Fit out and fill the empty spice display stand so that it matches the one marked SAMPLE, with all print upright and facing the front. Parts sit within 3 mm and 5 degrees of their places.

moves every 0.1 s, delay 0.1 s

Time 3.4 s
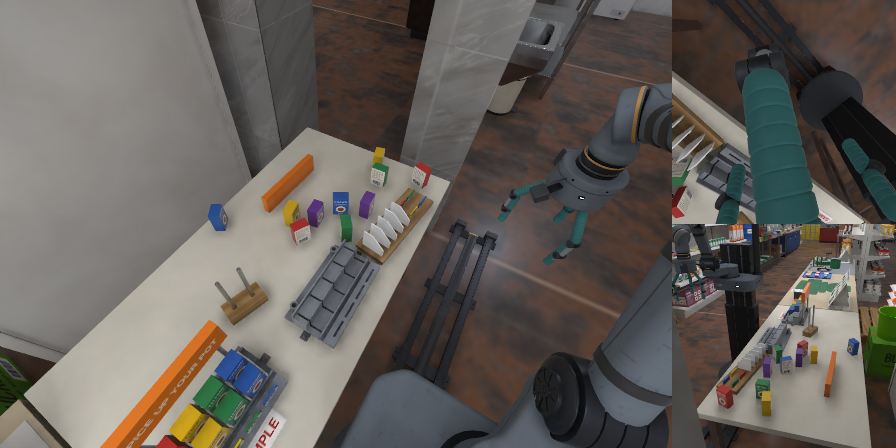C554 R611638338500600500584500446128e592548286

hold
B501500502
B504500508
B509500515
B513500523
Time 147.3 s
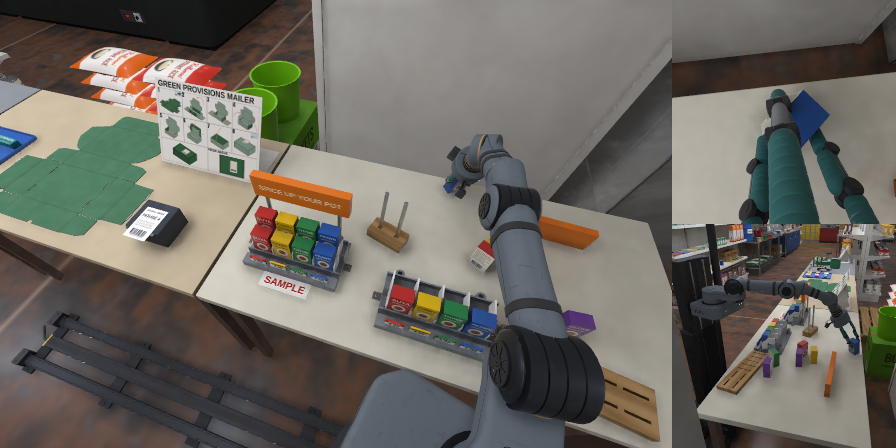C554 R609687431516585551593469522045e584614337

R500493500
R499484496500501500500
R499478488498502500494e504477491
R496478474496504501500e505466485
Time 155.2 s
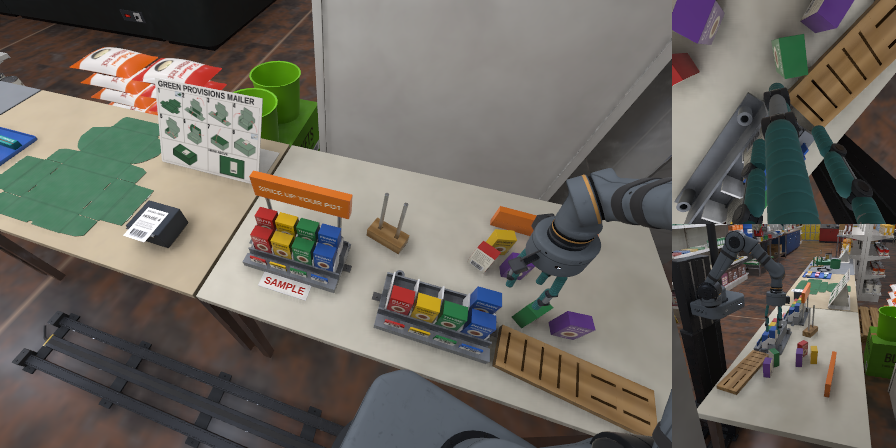C554 R614662316513599494586486450062e597554275

R530524499503502506500
R532527500504502507500
R530525500503502506500
R524520499503502505500
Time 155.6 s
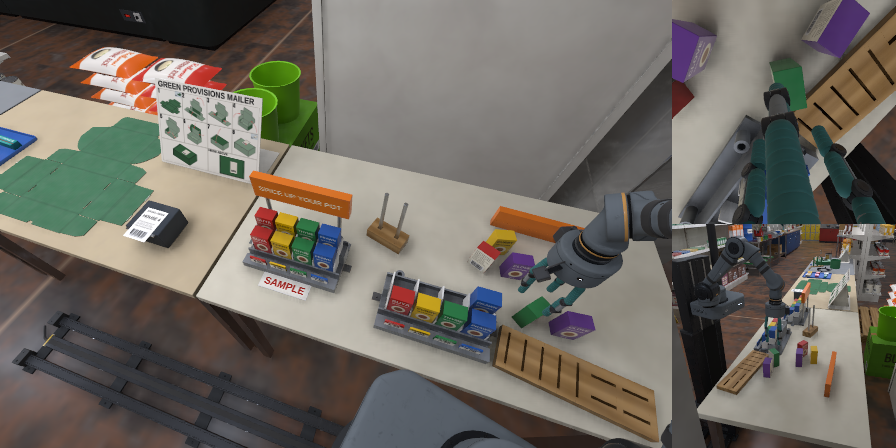C554 R626673315504600498585496447062e608560277

R517514500502502503500
R511509500502501502500
R505504500
hold
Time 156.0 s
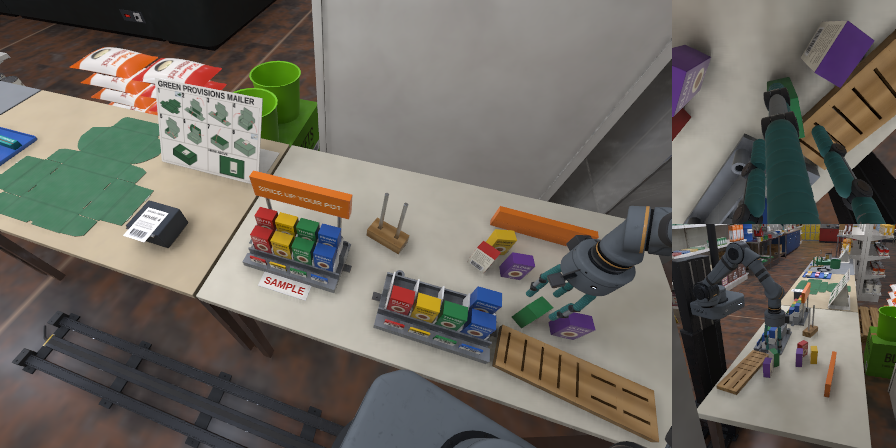C554 R632677315500600500584500446062e613563277

hold
hold
R499510499500501500500
R498519498500502500500
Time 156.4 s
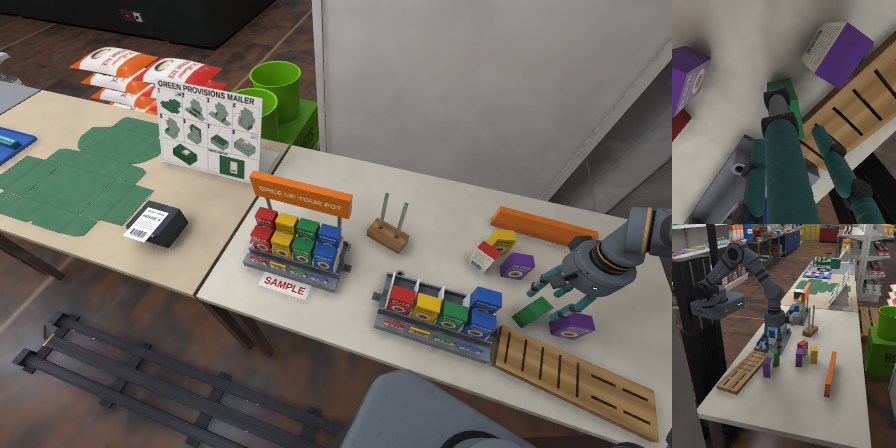C554 R632679315500600500584500446062e613564278

R498522498
R499518499500500500476
R500511499
R500504500
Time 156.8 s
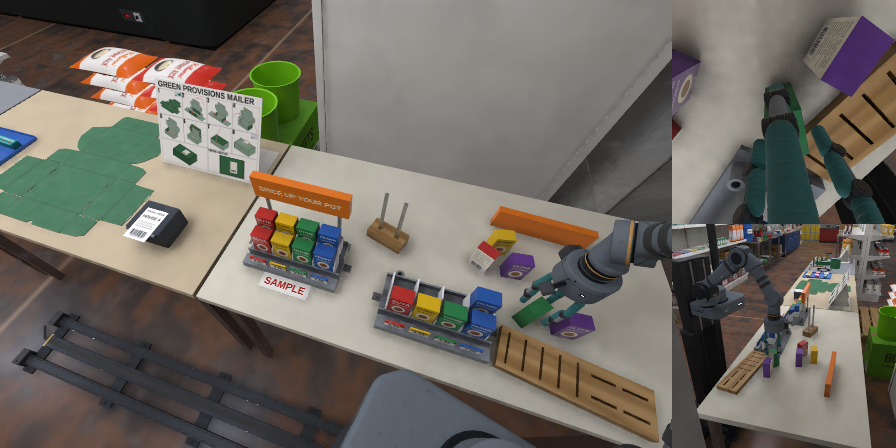C554 R631686314500600500583500445056e614568281

hold
hold
hold
hold
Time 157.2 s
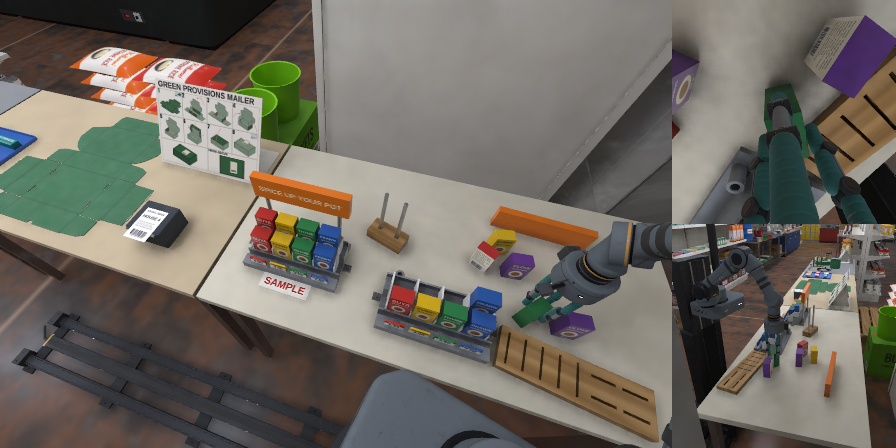C554 R631686315500600500583500445042e614568281

hold
R499492500500499500500
R497482500500497500500
R491473501500490499500
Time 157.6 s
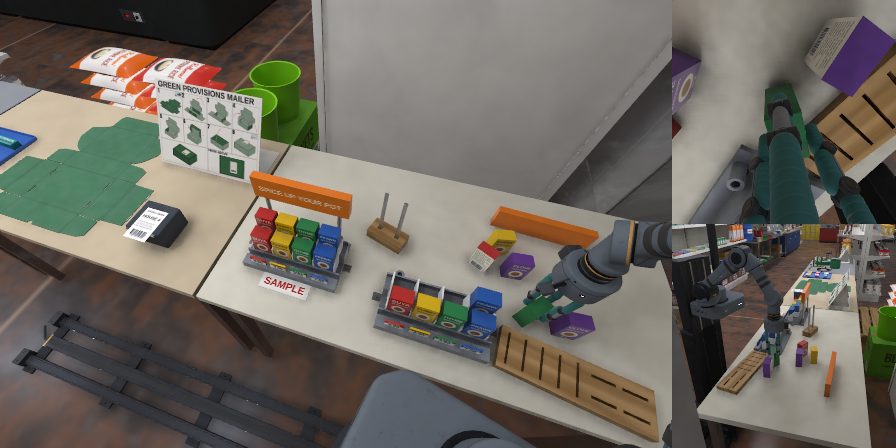C554 R630683315500600500585500447042e613566279

R484467502499482499500e484482488
R476461503498473498500e478480487
R472457503498467498500
R470456503498465499500
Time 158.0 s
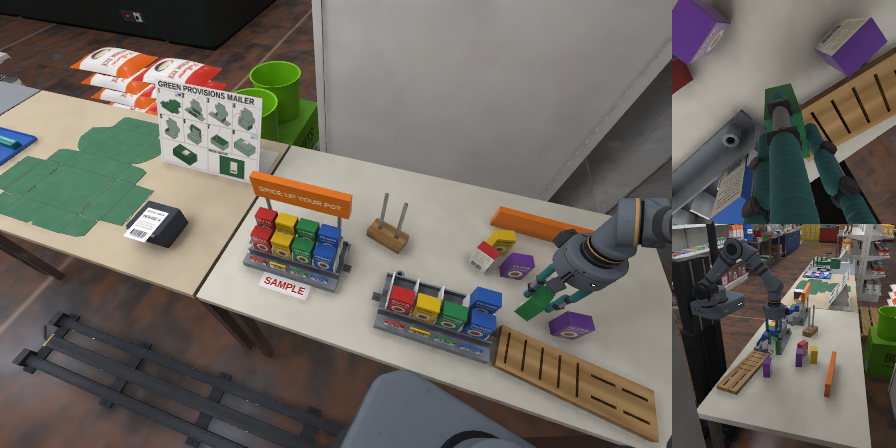C554 R621667316503600500598497481042e604556273

R471458503497466499500
R473463502497469499500
R477469502497474499500
R482476502498480499500
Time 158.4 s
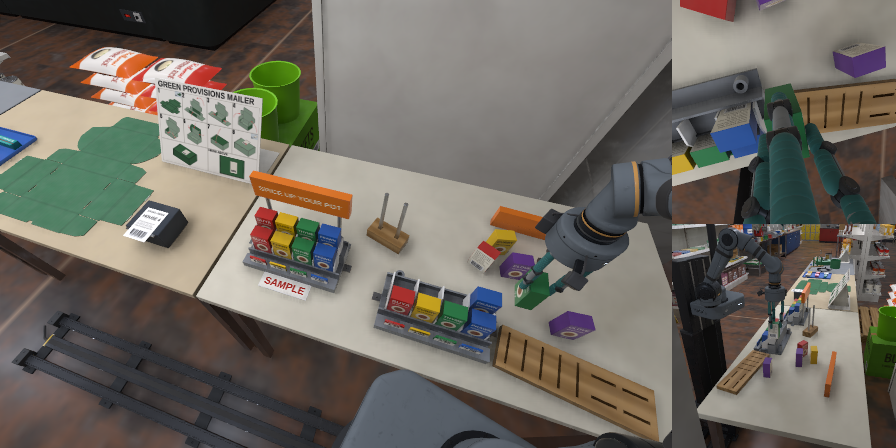C554 R610650317505600499596495526042e597549267

R486483502498483500500
R488490502498485500500
R487496502498485500500
R482499502498480499500
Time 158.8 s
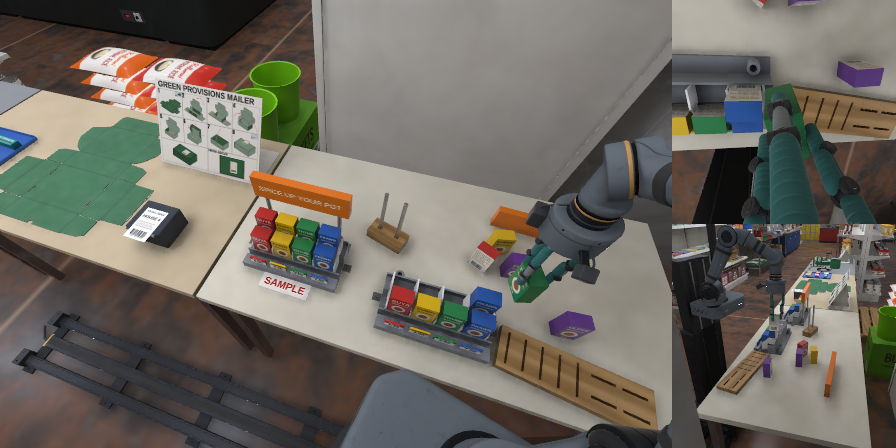C554 R604645318506600498587496549042e593547267

R476499502498473499500
R470499503497466499500
R467499503496463499500
R468500503495463499500
